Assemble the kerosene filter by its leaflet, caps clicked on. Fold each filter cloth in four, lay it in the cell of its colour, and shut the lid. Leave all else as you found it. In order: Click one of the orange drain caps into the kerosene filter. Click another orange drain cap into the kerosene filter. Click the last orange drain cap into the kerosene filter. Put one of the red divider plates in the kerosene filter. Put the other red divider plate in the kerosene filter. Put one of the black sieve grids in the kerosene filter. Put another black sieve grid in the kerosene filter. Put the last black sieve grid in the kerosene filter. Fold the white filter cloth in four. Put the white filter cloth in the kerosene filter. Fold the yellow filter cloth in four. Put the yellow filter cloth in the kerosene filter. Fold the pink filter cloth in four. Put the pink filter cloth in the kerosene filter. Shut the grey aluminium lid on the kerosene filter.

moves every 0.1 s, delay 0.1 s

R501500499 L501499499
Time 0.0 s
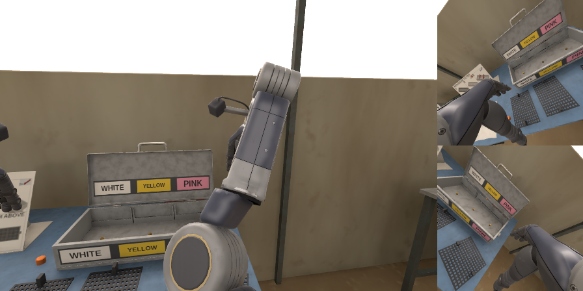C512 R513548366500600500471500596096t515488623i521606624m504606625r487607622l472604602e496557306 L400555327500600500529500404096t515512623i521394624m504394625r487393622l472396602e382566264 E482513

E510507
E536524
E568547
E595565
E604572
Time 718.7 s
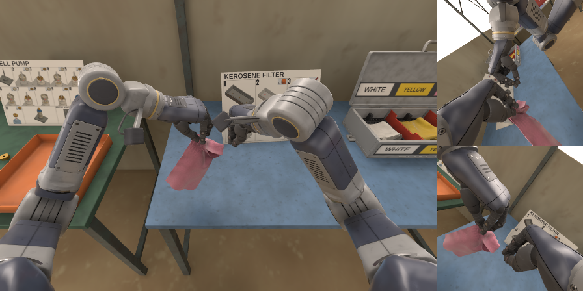C545 R510588338486598513476483596000t514539624i523547625m506549624r490541560l479541554e573602298 L488586338520596519407525474000t513460626i525451625m507447626r490457556l478458551e409600295 E500545

hold
hold
hold
hold
hold
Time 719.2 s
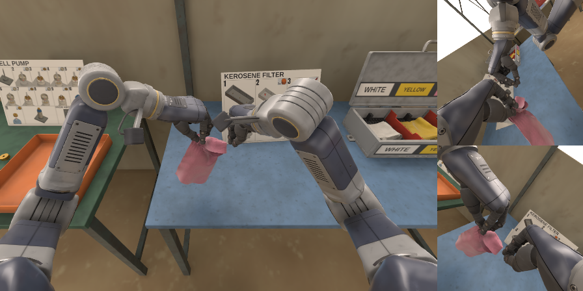C545 R510588338486598513476483596000t514539624i523547624m506548624r490541560l479541554e573602298 L488586338520596519407525474000t513460626i525451625m507447626r490457556l478458551e409600295 E500545

hold
hold
hold
hold
hold
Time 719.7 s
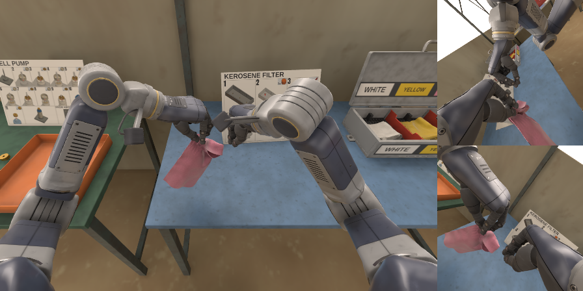C545 R510588338486598513476483596000t514539624i523547624m506548624r490541560l479541554e573602298 L488586338520596519407525474000t513460626i525451625m507447626r490457556l478458551e409600295 E500545

hold
hold
hold
hold
Rt500503499
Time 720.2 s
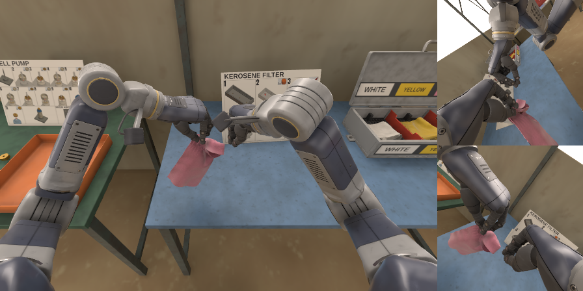C545 R510588338486598513476483596000t514539624i523547624m506548624r490541560l479541554e573602298 L488586338520596519407525474000t513460626i525451625m507447626r490457556l478458551e409600295 E500545

hold
hold
hold
hold
hold
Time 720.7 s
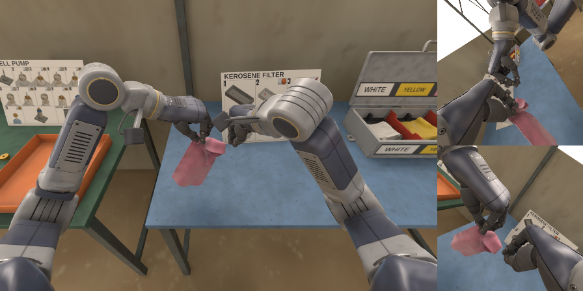C545 R510588338486598513476483596000t514539624i523547624m506548624r490541560l479541554e573602298 L488586338520596519407525474000t513460626i525451625m507447626r490457556l478458551e409600295 E500545

hold
hold
hold
hold
hold
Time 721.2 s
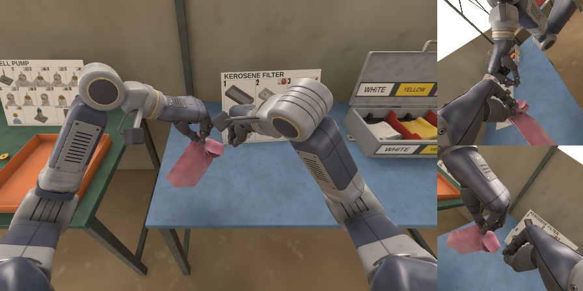C545 R510588338486598513476483596000t514539624i523547624m506548624r490541560l479541554e573602298 L488586338520596519407525474000t513460626i525451625m507447626r490457556l478458551e409600295 E500545

hold
hold
hold
hold
Rt501503499
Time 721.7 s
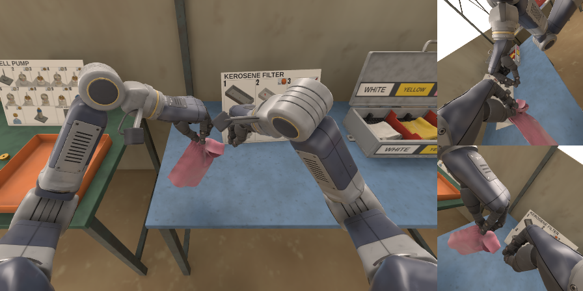C545 R510588338486598513476483596000t514539624i523547624m506548624r490541560l479541554e573602298 L488586338520596519407525474000t513460626i525451625m507447626r490457556l478458551e409600295 E500545

hold
hold
hold
hold
hold
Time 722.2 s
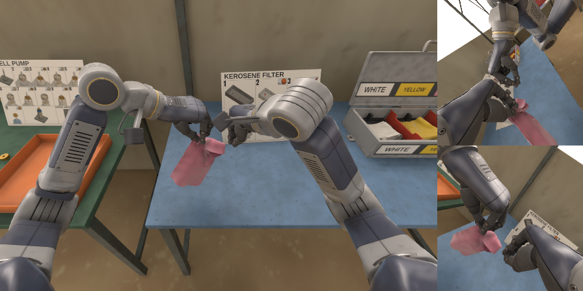C545 R510588338486598513476483596000t514539624i523547624m506548624r490541560l479541554e573602298 L488586338520596519407525474000t513460626i525451625m507447626r490457556l478458551e409600295 E500545

hold
hold
hold
hold
hold
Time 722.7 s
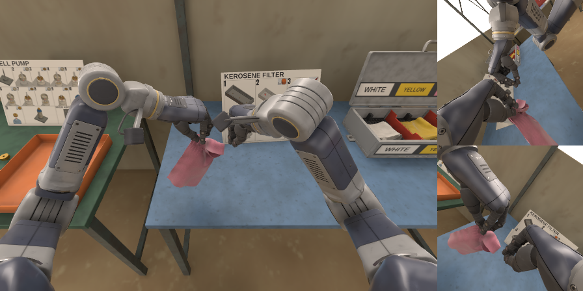C545 R510588338486598513476483596000t514539624i523547624m506548624r490541560l479541554e573602298 L488586338520596519407525474000t513460626i525451625m507447626r490457556l478458551e409600295 E500545

hold
hold
hold
hold
hold
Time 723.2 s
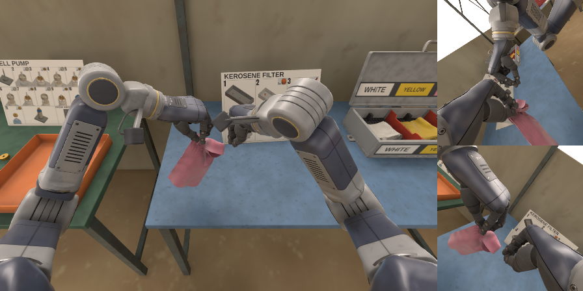C545 R510588338486598513476483596000t514539624i523547624m506548624r490541560l479541554e573602298 L488586338520596519407525474000t513460626i525451625m507447626r490457556l478458551e409600295 E500545

hold
hold
hold
hold
hold
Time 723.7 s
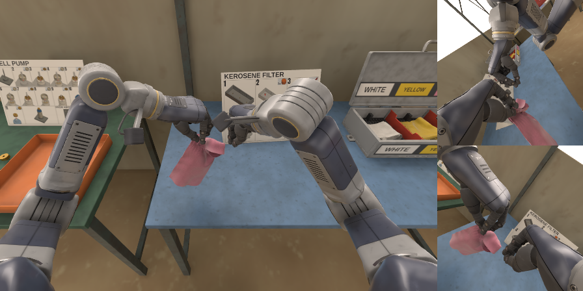C545 R510588338486598513476483596000t514539624i523547624m506548624r490541560l479541554e573602298 L488586338520596519407525474000t513460626i525451625m507447626r490457556l478458551e409600295 E500545

hold
hold
hold
R500500499500500501500t500502499i502507502m500501500
R500500500t500493501i503513503m501511502r500500502l500500502
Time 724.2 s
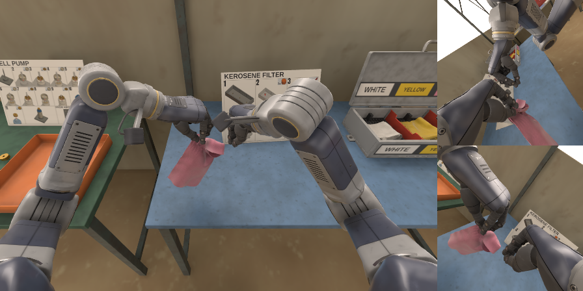C545 R510588338486598513476483596000t514539624i523547624m506548624r490541560l479541554e573602298 L488586338520596519407525474000t513460626i525451625m507447626r490457556l478458551e409600295 E500545

R500500501499501503500t500479501i503527503m501523502r500498503l500499504
R499501503498502504500t500473500i501528500m500530500r500498504
R498502504498502505500i499523498m500522499r500499503l500499503
R498503504498502506500i498513498m500512499
R498503504497502507500i499506499r500501501
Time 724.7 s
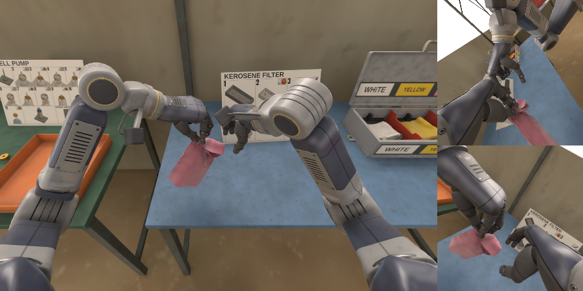C545 R509589340479597511479484597051t514513624i525579626m506579625r490540565l479539559e573604297 L488586338520596519407525474000t513460626i525451625m507447626r490457556l478458551e409600295 E500545

R498503505497502507500t501499500
R498503505497502507500r500500501
R498503505497502507500
R498503505497503507500
R498503505497503507500
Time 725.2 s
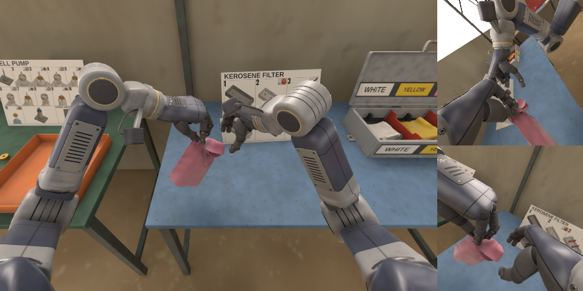C545 R507591343467594507485488598056t515511624i524582625m507582625r490540566l479539559e572608294 L488586338520596519407525474000t513460626i525451625m507447626r490457556l478458551e409600295 E500545

R497503505497502507500
R497503504497502506500
R498502503498502505500
R499502503498501504500
R499501502499501503500
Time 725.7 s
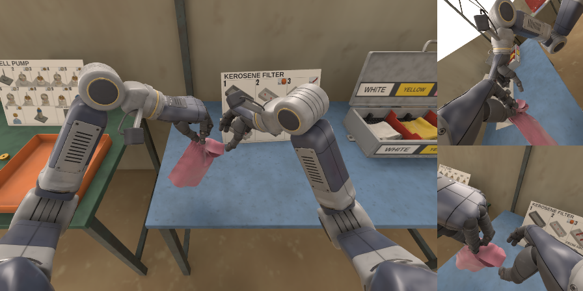C545 R506593346456590504490491599056t515511624i524582625m507582625r490540566l479539559e570612292 L488586338520596519407525474000t513460626i525451625m507447626r490457556l478458551e409600295 E500545

R499500500500501502500
R499501499
R499502499
R498505499
R496507499
